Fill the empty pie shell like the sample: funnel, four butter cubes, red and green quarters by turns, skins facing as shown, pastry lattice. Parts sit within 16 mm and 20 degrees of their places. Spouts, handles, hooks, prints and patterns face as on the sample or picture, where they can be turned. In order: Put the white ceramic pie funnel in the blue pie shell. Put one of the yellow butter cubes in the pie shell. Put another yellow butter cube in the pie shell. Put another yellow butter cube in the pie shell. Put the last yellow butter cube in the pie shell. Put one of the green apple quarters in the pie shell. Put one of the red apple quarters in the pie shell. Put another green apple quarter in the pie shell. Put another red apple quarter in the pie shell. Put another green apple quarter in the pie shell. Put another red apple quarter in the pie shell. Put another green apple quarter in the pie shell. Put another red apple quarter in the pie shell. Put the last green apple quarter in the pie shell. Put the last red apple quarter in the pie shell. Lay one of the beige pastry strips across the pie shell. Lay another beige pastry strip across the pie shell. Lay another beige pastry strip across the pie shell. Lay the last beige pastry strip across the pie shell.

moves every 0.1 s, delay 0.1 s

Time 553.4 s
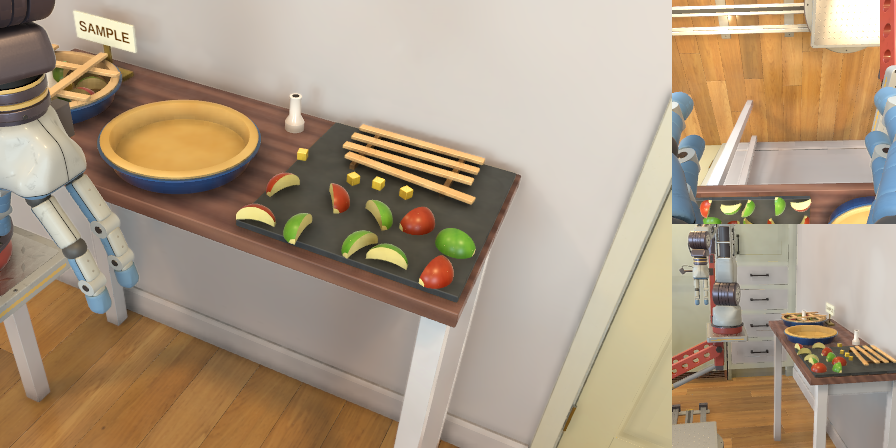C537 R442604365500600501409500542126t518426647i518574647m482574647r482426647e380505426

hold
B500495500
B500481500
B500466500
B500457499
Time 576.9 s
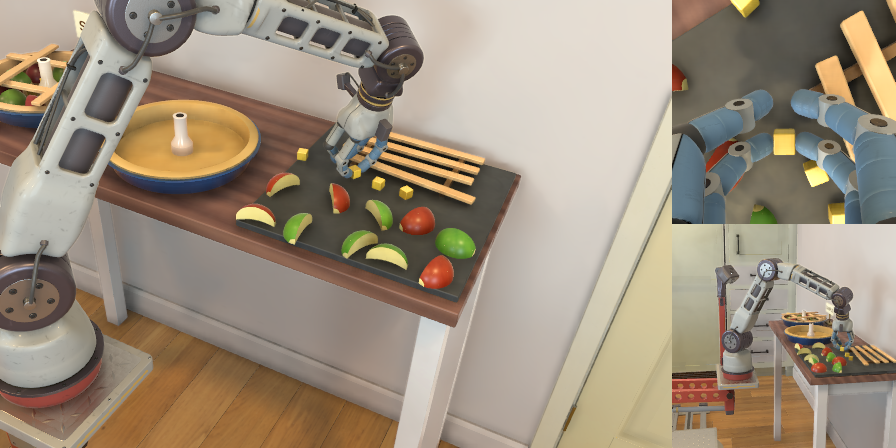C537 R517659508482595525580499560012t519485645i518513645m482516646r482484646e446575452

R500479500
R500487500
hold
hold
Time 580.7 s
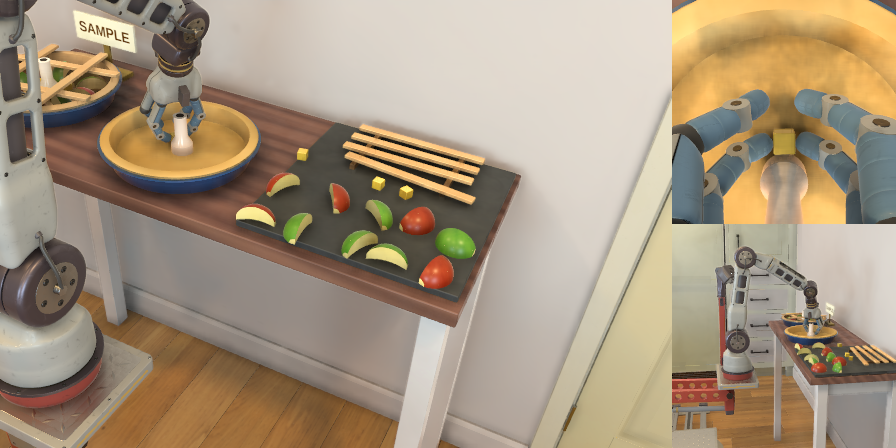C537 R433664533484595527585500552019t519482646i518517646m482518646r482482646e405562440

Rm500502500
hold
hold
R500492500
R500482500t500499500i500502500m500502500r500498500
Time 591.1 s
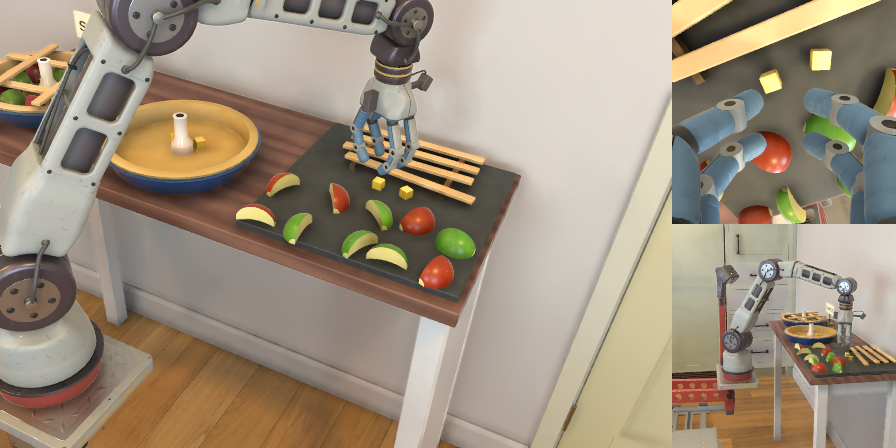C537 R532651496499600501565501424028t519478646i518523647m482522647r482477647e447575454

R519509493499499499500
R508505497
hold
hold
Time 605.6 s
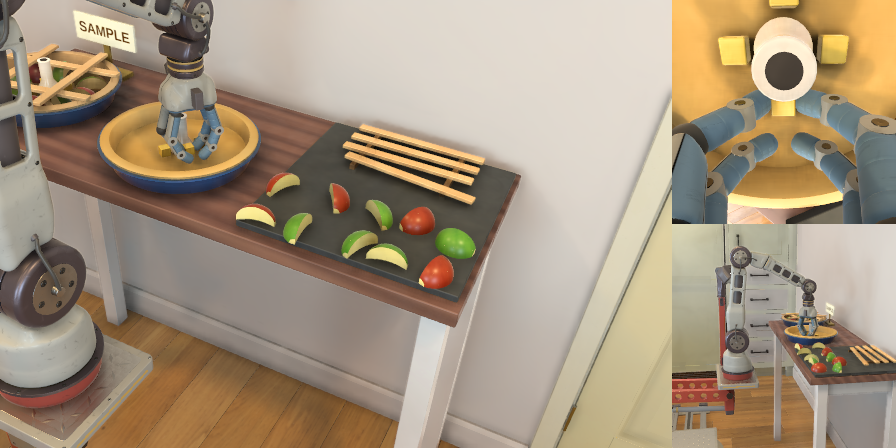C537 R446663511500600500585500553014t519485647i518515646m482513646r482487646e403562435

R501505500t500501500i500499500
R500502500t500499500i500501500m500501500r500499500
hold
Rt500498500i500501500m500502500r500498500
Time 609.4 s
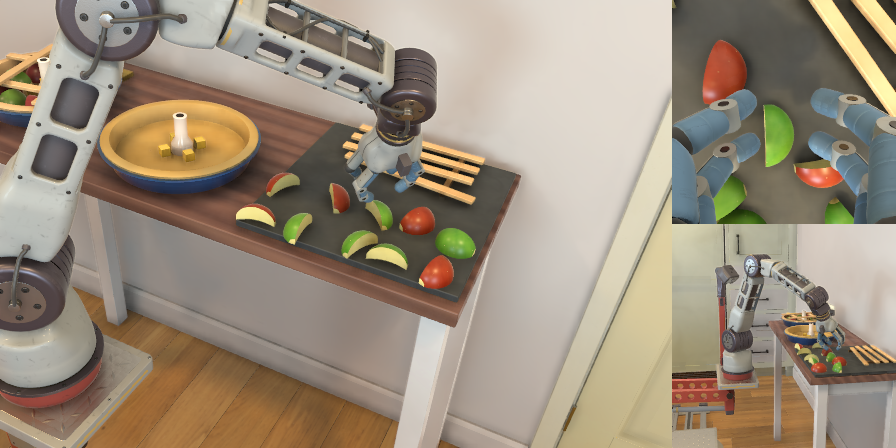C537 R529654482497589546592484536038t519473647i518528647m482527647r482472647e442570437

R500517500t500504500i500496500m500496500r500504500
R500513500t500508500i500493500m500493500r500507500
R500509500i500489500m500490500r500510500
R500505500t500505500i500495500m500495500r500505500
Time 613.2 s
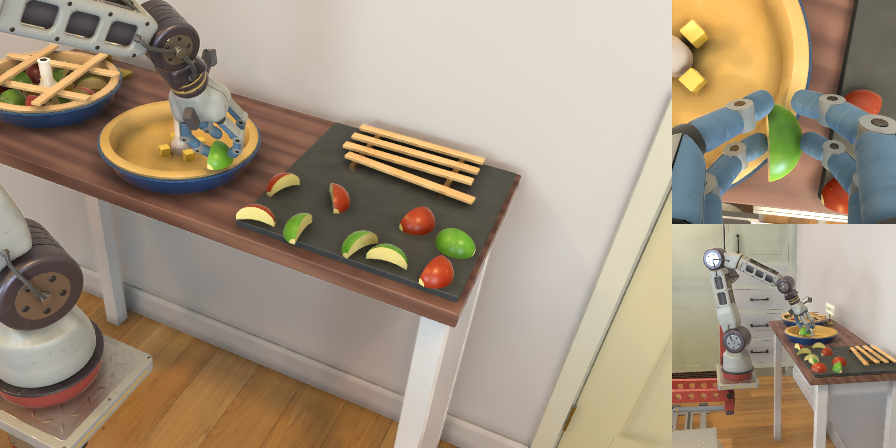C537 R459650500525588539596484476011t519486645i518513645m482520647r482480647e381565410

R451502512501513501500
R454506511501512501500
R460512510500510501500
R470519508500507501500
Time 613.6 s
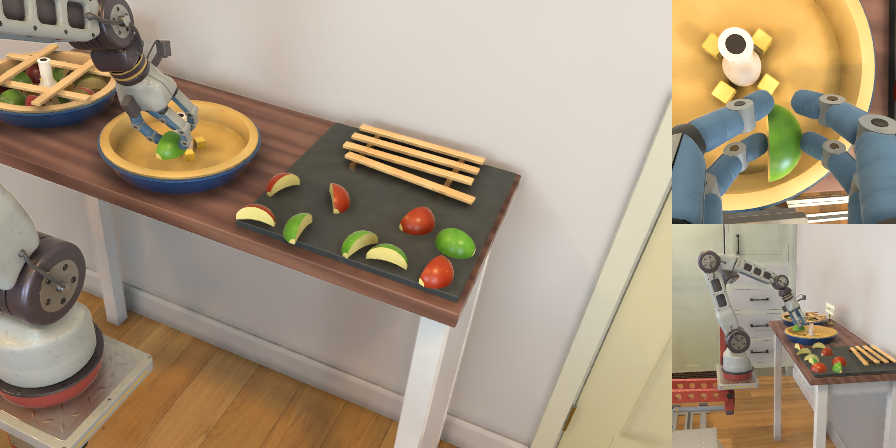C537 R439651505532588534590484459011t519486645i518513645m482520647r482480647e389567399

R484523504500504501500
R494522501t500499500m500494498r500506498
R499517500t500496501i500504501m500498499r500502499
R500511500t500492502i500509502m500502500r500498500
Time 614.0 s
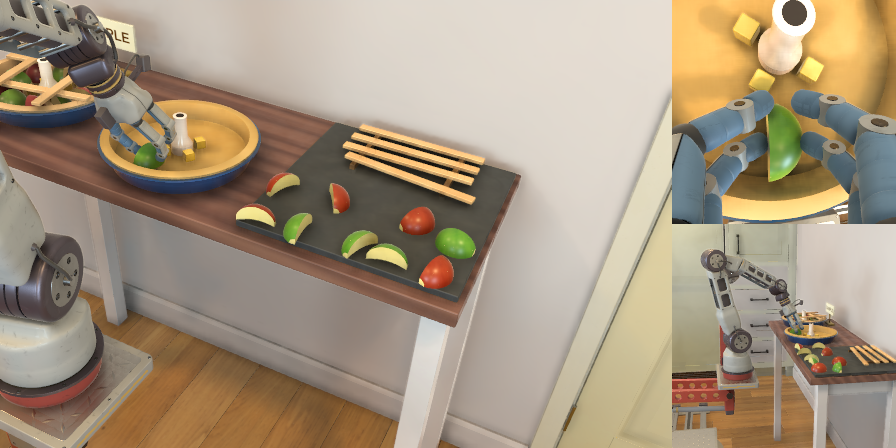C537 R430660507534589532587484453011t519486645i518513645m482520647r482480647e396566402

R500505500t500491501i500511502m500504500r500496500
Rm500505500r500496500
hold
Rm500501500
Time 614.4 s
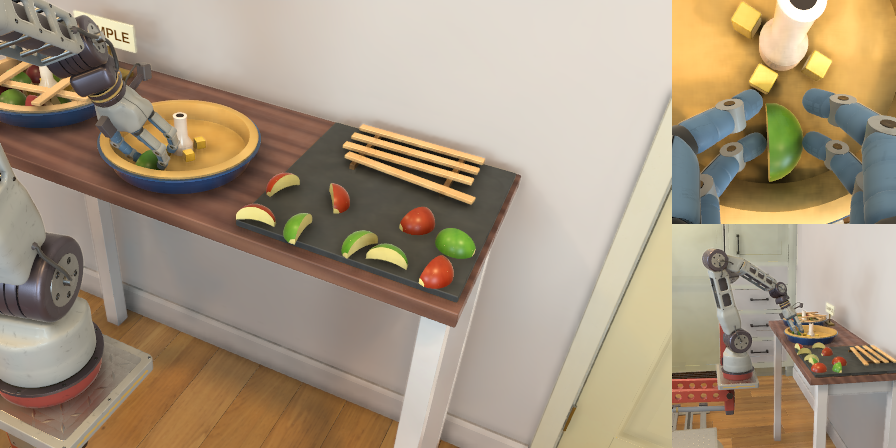C537 R430663507533589532587484453030t519477646i518523647m482523647r482477647e396565404

hold
hold
R500493500
R501484500t500498500i500502500m500502500r500498500
R505477499t500496500i500504500m500504500r500496500
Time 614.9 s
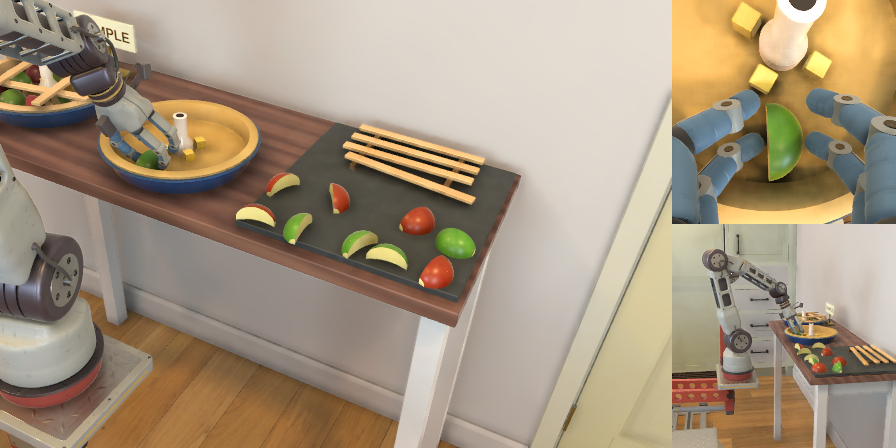C537 R430662507533589532587484453032t519476646i518524647m482524647r482476647e396565403

R512476498500498501500
R527479496500494502500
R541485493499492502500
R548491492499491502500
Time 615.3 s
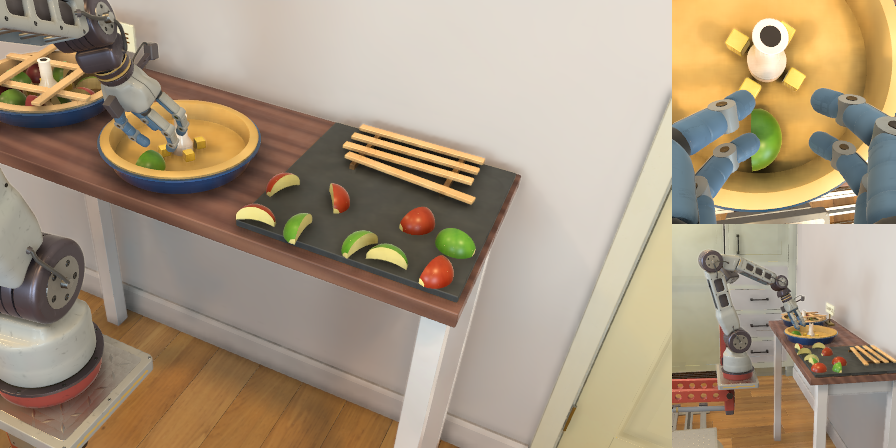C537 R436652506530589533589486457040t519472646i518528647m482528647r482472647e391567400

R550496492499489502500
R552499492499488501500
R554500491499489501500
R554500491500489502500
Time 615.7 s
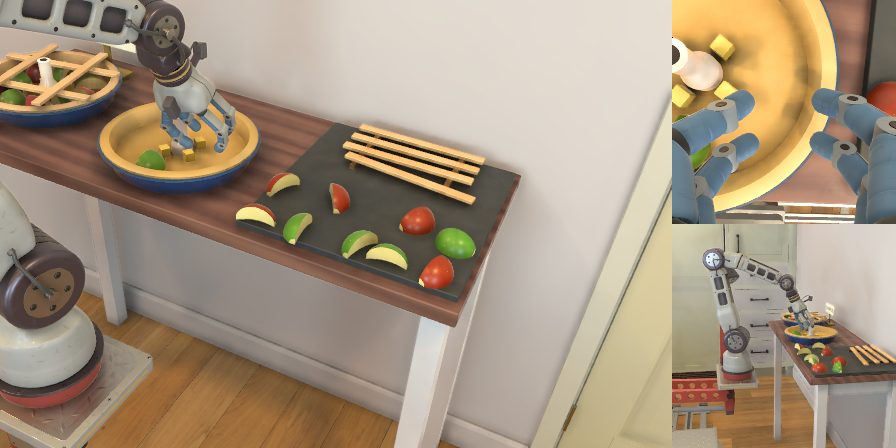C537 R457649503521591537595489471040t519472646i518528647m482528647r482472647e384565412

R554500491500488502500
R554500491500488501500
R553500491500489501500
R553500491501489502500
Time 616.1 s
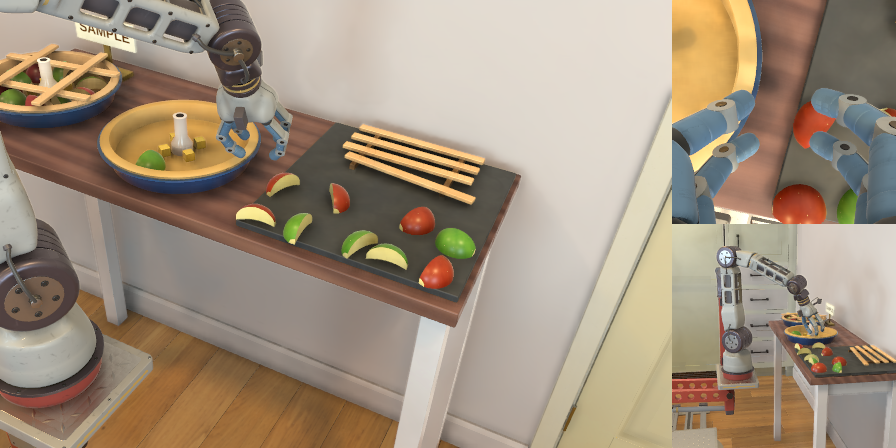C537 R480649498512591540599493487040t519472646i518528647m482528647r482472647e395562427

R553501491501489502500
R552503492501489501500
R548505493502490501500
R535508494502493501500
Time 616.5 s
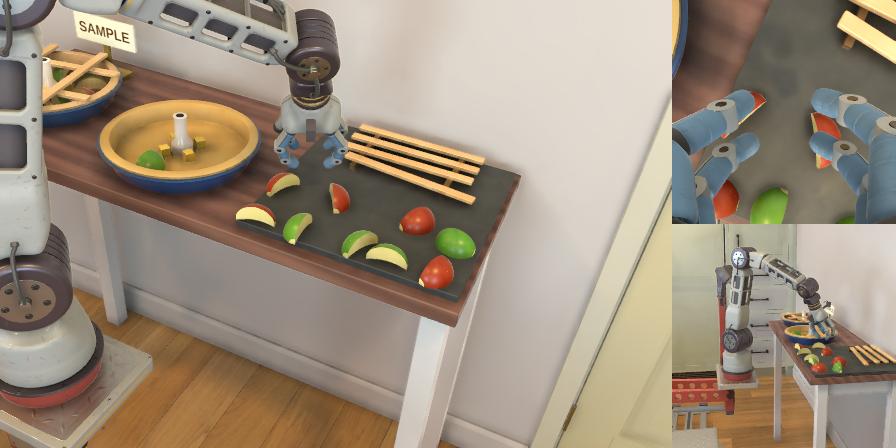C537 R502649494502590543600496504040t519472646i518528647m482528647r482472647e417563436

R521509496501496500500
R510506499
hold
hold
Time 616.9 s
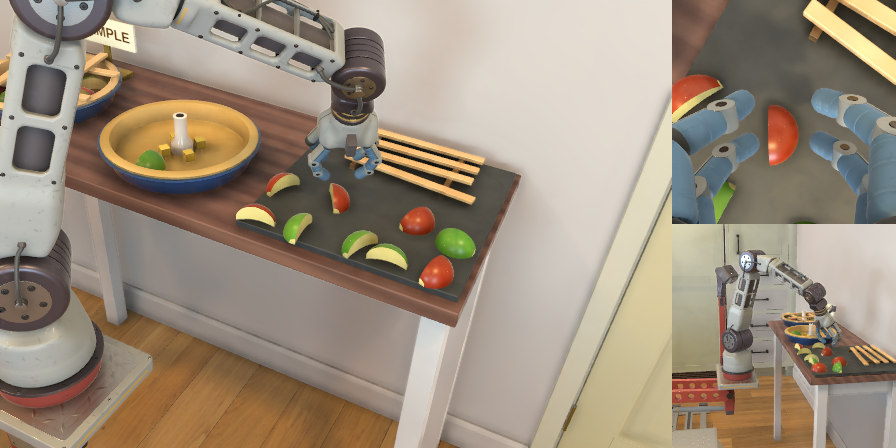C537 R513653492498589545599497511040t519472646i518528647m482528647r482472647e428566439

hold
hold
hold
R499500500
hold
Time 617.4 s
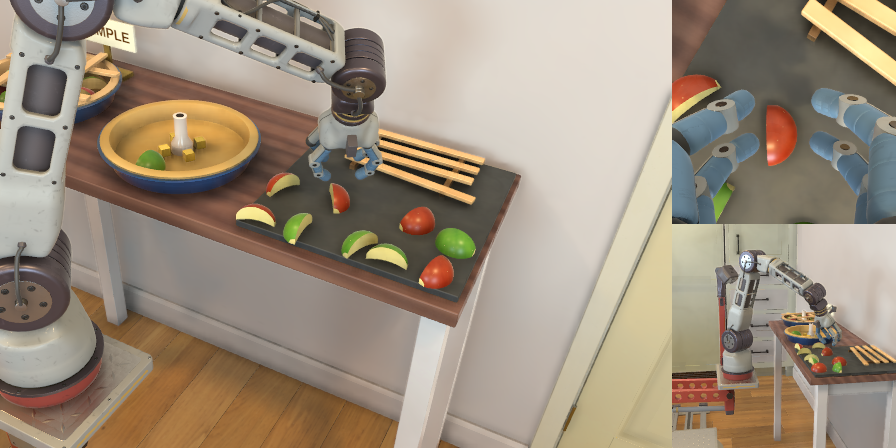C537 R513653492499590545599496511040t519472646i518528647m482528647r482472647e428566439

hold
hold
R500507500
R500515500
R500520500
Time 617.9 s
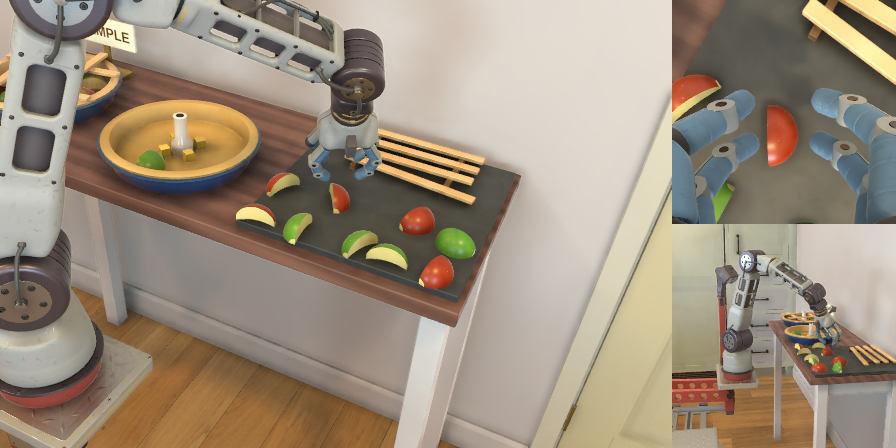C537 R513654492499589545599496511040t519472646i518528647m482528647r482472647e428566439

R500519500t500501500i500498500m500498500r500502500
R500516500t500505500i500494500m500495500r500505500
R500511500t500508500i500491500m500491500r500509500
R500507500t500510500i500494500m500490500r500511500
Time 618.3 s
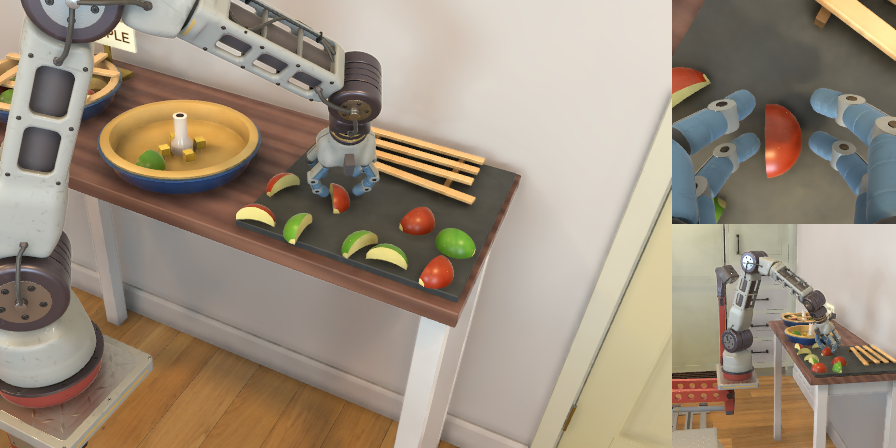C537 R513661492499590545599496511037t519473646i518526647m482527647r482473647e431567439

R500504500t500504500i500494500m500495500r500505500
R500502500t500504501i500495500m500500499r500500499
Rt500501499i500496498m500495498r500506498
Rt500503499i500494498m500492498r500509498
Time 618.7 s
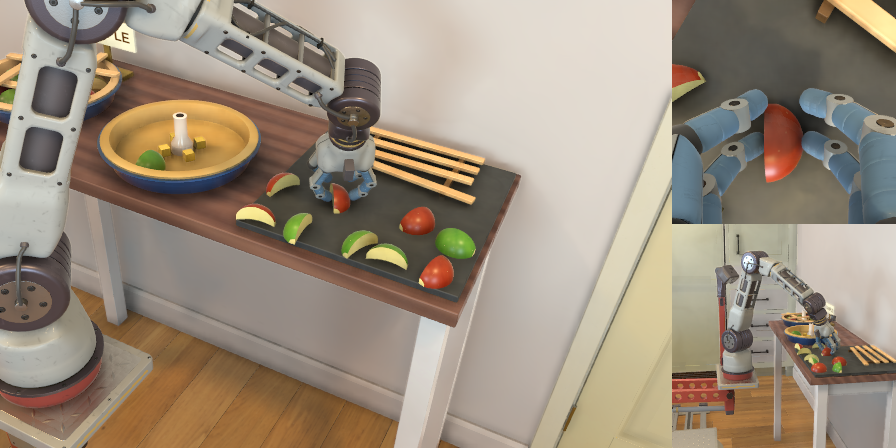C537 R513663492499590545599496511021t519481647i518519647m482521647r482478647e432567440

Rm500491498r500509498
Ri500497499
R500500500
R500496500m500492498
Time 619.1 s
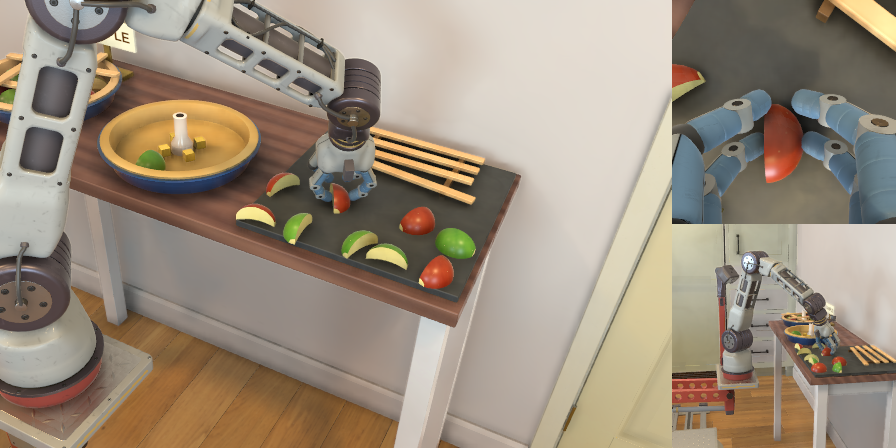C537 R513663492499590545599496511013t519484646i518513645m482521647r482479647e432567440

R500491500
R500484500
R500479500
R500477500
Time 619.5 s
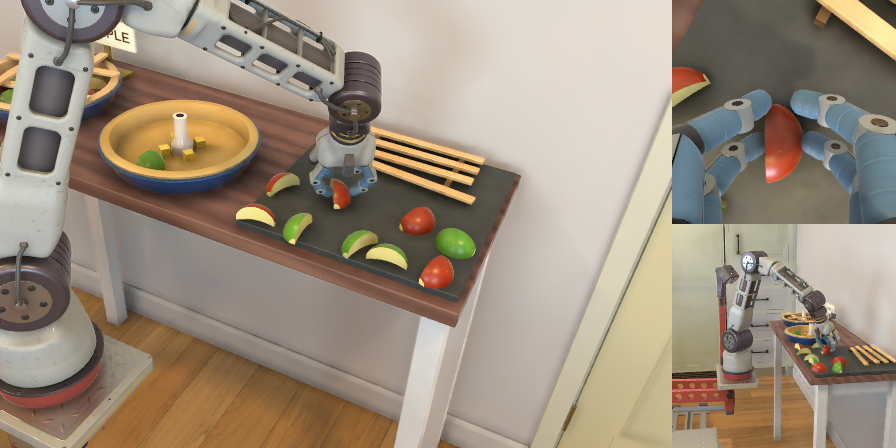C537 R513660492499590545599496511013t519484646i518513645m482521647r482479647e430567439

R500479500
R500487500
hold
hold
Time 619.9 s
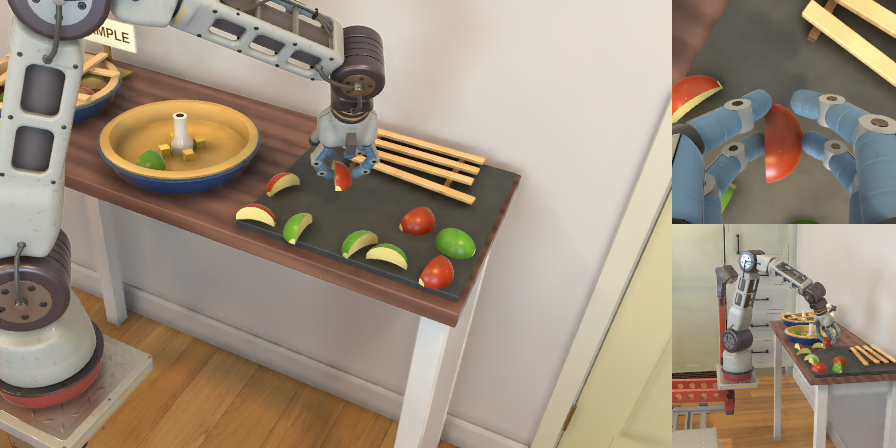C537 R513652492499590545599496511013t519484646i518513645m482521647r482479647e428566438

R492500501
R481499503
R466499506500499500500
R455499507
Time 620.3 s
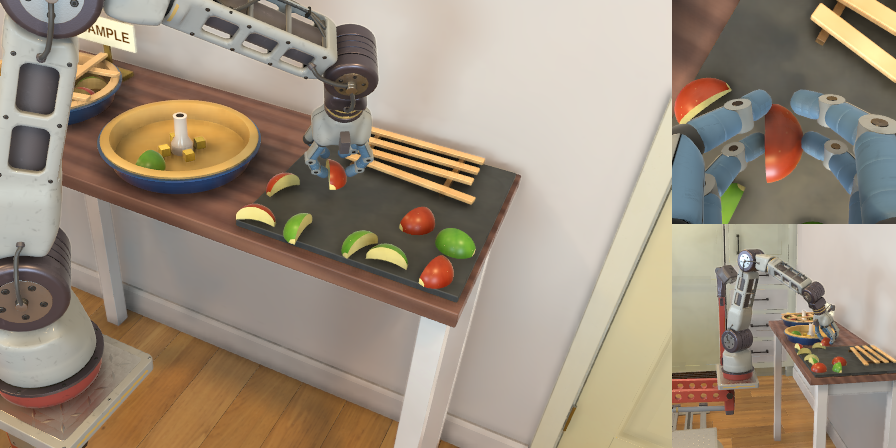C537 R509652493499590545599496511013t519484646i518513645m482521647r482479647e424565438

R448498508
R446498508
R445499509
R445498509
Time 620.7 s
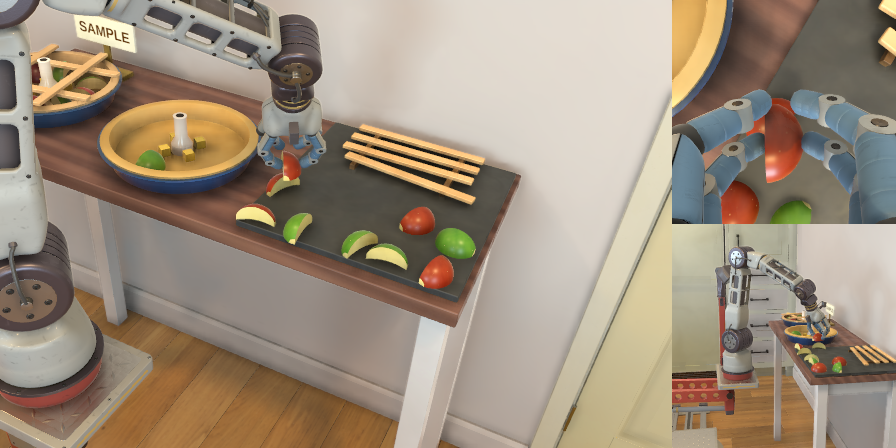C537 R488651497499590544599496512013t519484646i518513645m482521647r482479647e408562433

R446498509
R446498508500499501500
R446500508
R446502508
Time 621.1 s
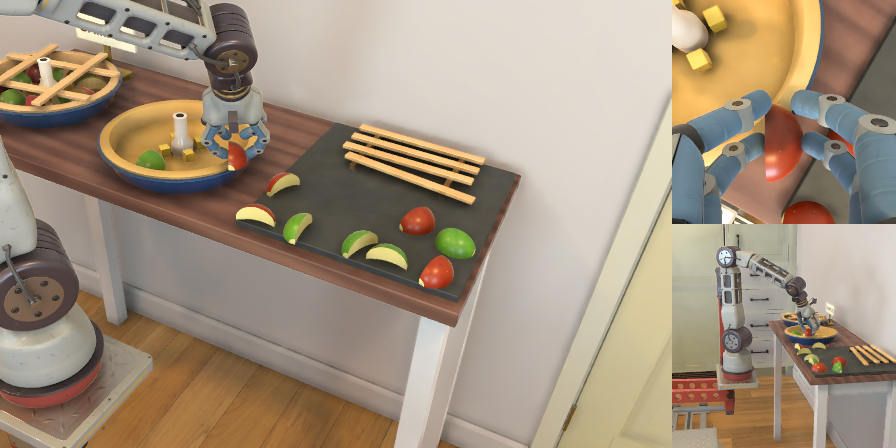C537 R464650501498590544599496512013t519484646i518513645m482521647r482479647e391562424

R452508508
R460515507500499500500
R475521504
R489523502
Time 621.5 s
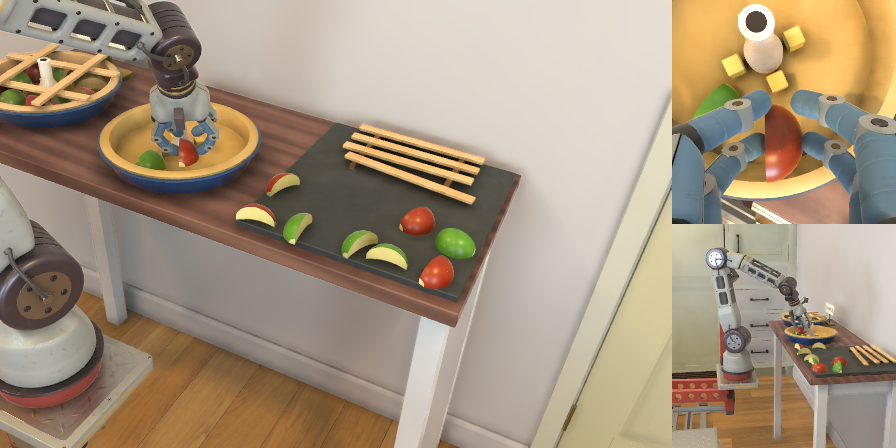C537 R444654505498590544599496513013t519484646i518513645m482521647r482479647e384564413

R497520501t500498500i500503500m500495498r500505498
R499514500t500494500i500508501m500500499r500500499
R500508500t500492501i500511502m500504500r500496500
Rt500493501i500510502m500504500r500496500
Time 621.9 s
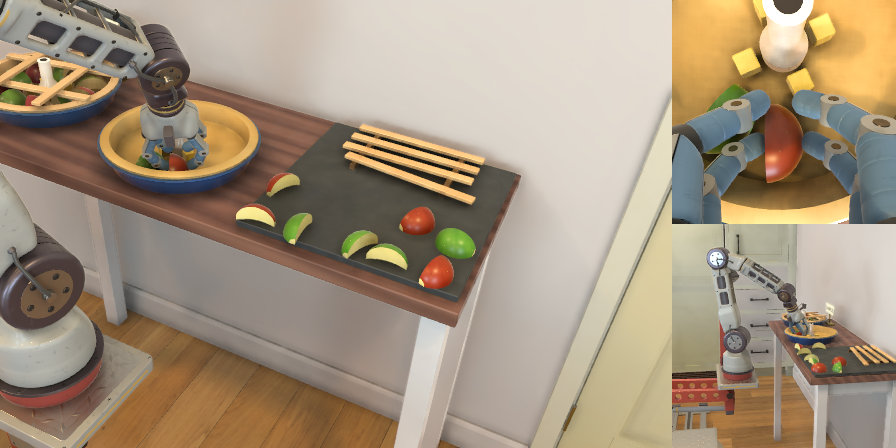C537 R441662506498590544599496513017t519482646i518515645m482521647r482479647e386564415

Rm500504500r500496500
Rm500502500r500498500
hold
hold
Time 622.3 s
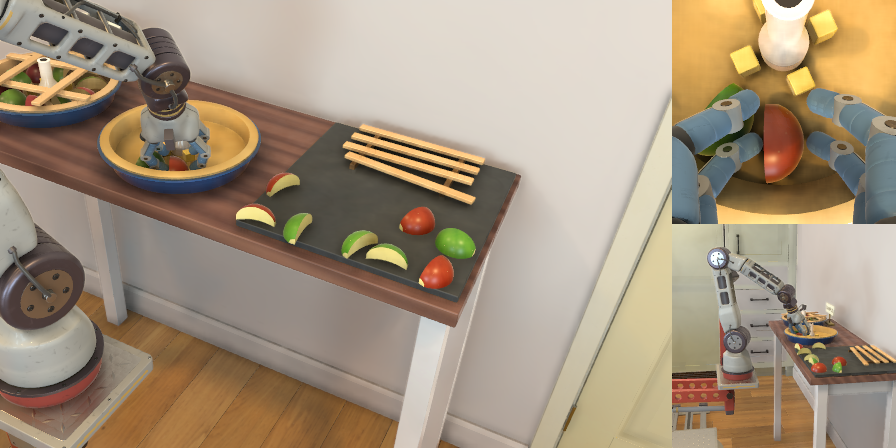C537 R441663506498590544599496513033t519475647i518525647m482526646r482474647e387564415

R500492500m500499500r500501500
R501482499t500498500i500502500m500501500r500499500
R506476496500498500500t500497500i500503500m500502500r500498500
R514475493499495500500
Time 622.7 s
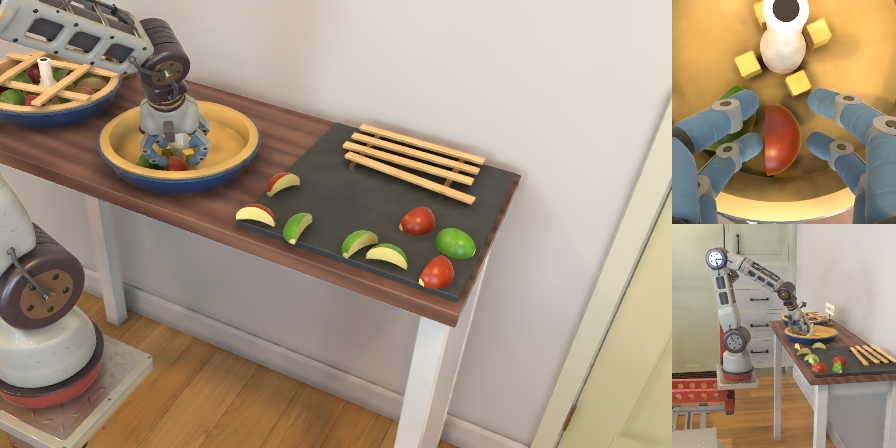C537 R441658505498590544599496513035t519474647i518526647m482526646r482474647e385564414

R527479485499491499500m500502500r500498500
R539486478498486498500
R547493474498484498500
R550497473498483499500
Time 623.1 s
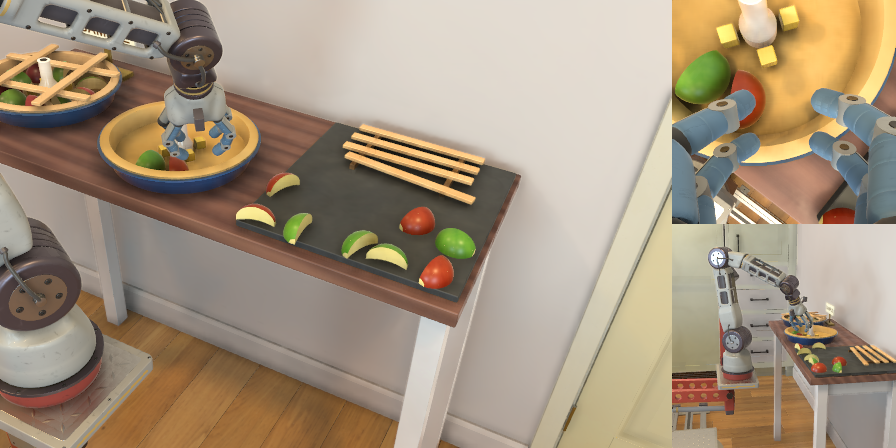C537 R454650498492591542595495529039t519472647i518528647m482528647r482472647e384564418

R550499473498483499500
R550500473498482498500
R550500473499482498500
R551500472499483499500
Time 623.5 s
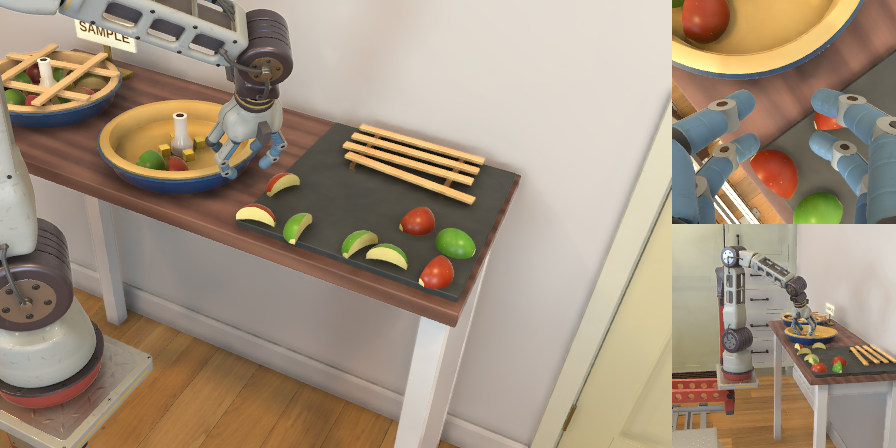C537 R475649485484591537585494553039t519472647i518528647m482528647r482472647e399562430

R550500472500483500500
R550500473500482500500
R550500473500482499500
R550500473501483500500
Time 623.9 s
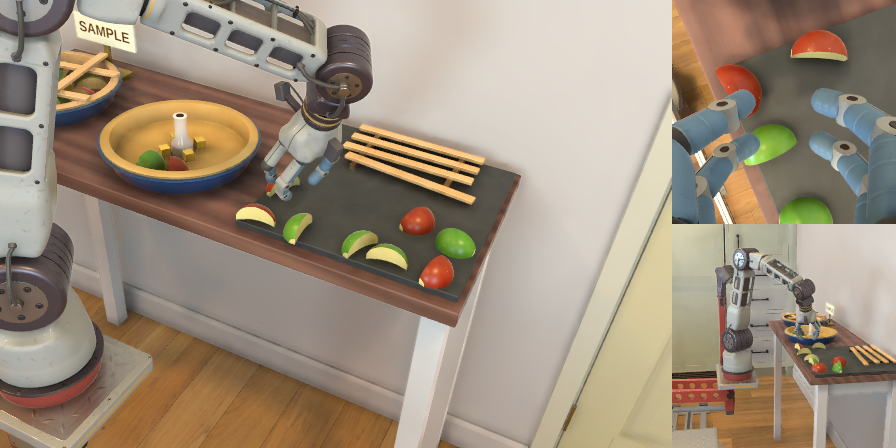C537 R496649472475591532568493573039t519472647i518528647m482528647r482472647e420564434

R549500473501483500500
R549501473502483500500
R548502474502483501500
R544505476502485501500
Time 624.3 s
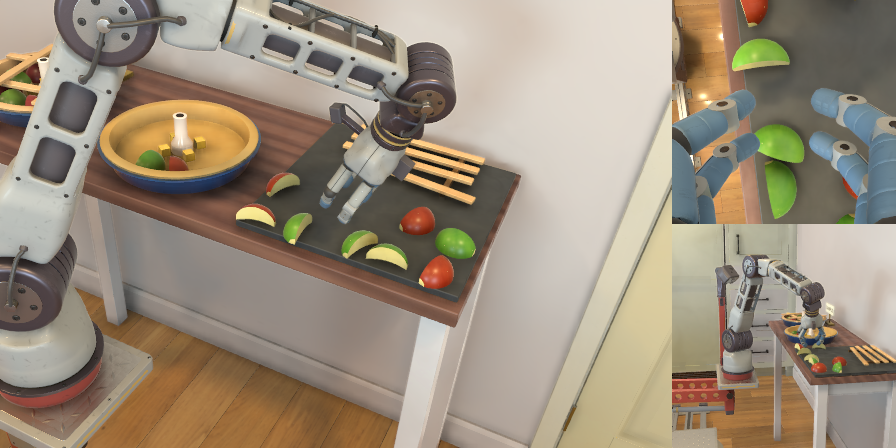C537 R516649460467590527547491588039t519472647i518528647m482528647r482472647e442571435

R532508482502489500500
R520509489501493500500
R509507496
hold
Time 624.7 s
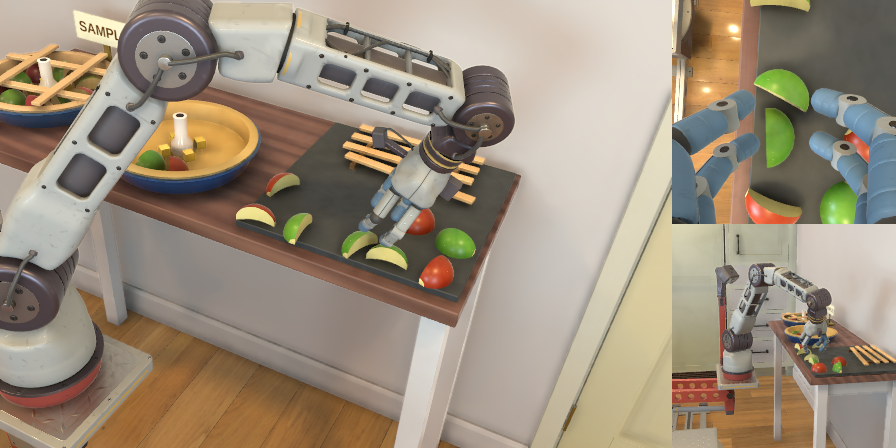C537 R529652453462589524533489594039t519472647i518528647m482528647r482472647e459579433

hold
R500507500
R500515499
R500519499
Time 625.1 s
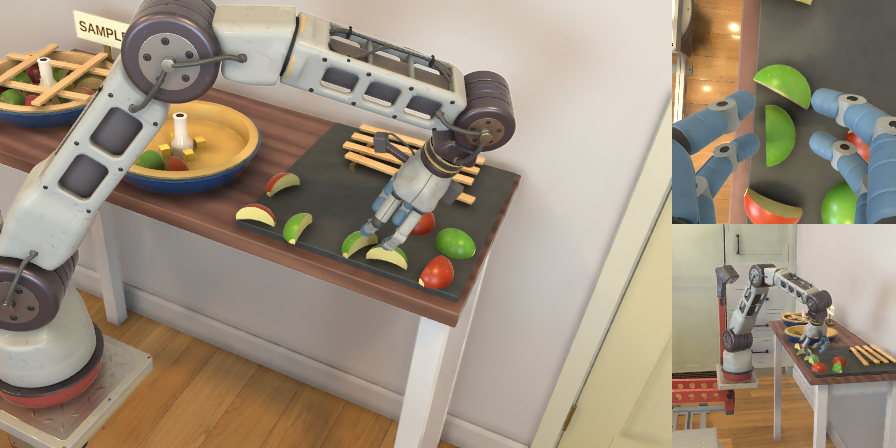C537 R529654453462589524534489594039t519472647i518528647m482528647r482472647e460580433

R500518500t500502500i500498500m500498500r500502500
R500515500t500505500i500494500m500495500r500505500
R500511500t500508500i500491500m500492500r500509500
R500507500t500510500i500493500m500489500r500511500
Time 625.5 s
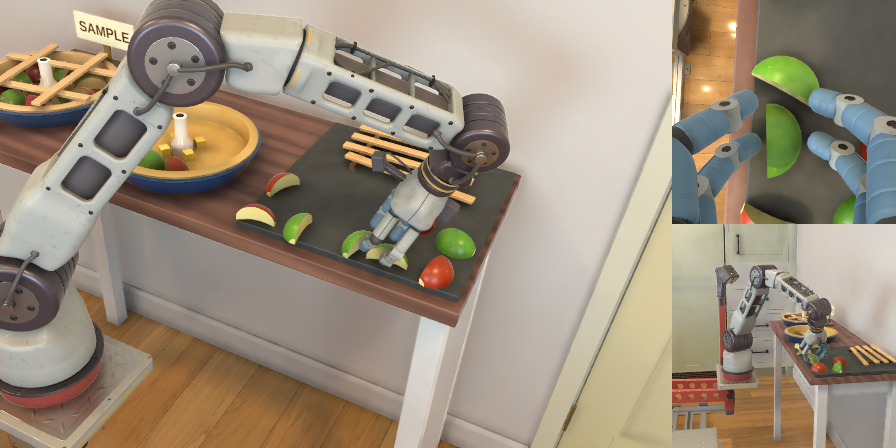C537 R529661452462589524534489593033t519475647i518525647m482525647r482475647e461581433

R500504501t500505500i500495500m500495500r500505500
R500502500t500504500i500499500r500501500
Rt500501499i500494498m500495498r500506498
Rt500503498i500493497m500493497r500508497
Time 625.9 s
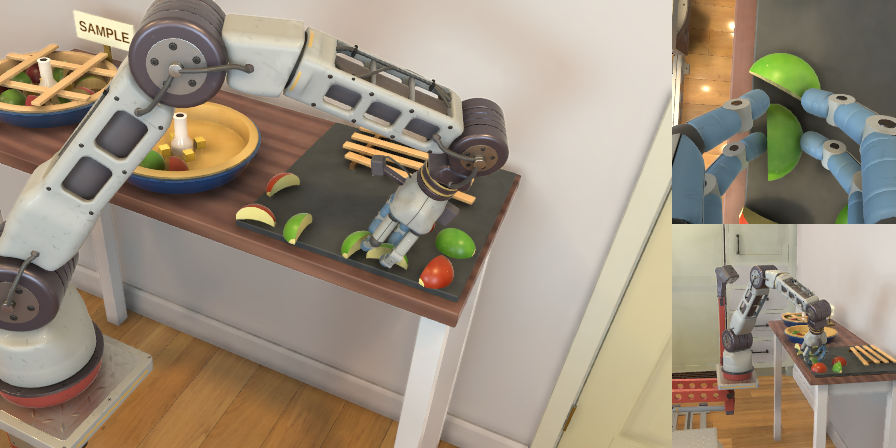C537 R529662452462589524534489593022t519483647i518521647m482520647r482479647e461581433

Ri500493498
hold
hold
R500497500
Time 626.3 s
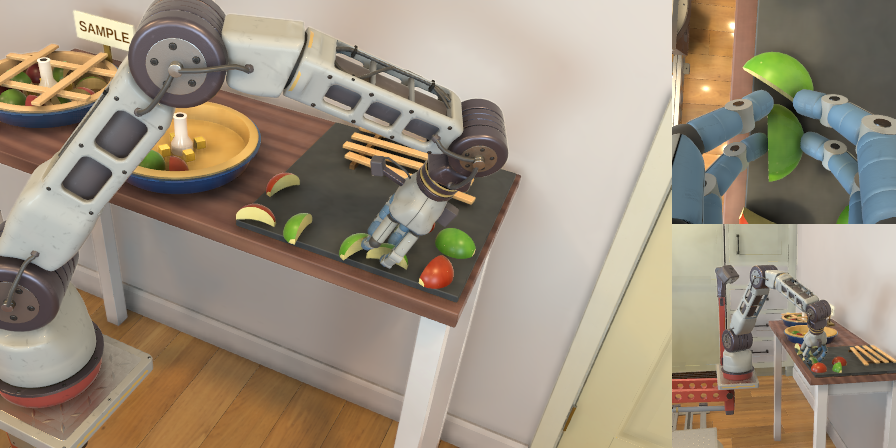C537 R529663452462589524534489593013t519485645i518515645m482520646r482481646e461581433

R500492500
R500484500
R500479500m500494499
R500477500
